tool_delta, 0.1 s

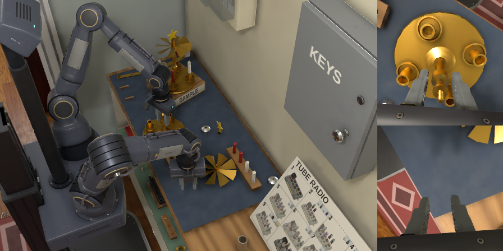R -34 1252 902, 0 100 1, 100 0 6, 29. L -135 1292 1250, -1 100 0, -74 0 68, 32. Base. Camera 1386, -2 73 69, 100 3 0

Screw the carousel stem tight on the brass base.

R500500500 L500500499500499445500
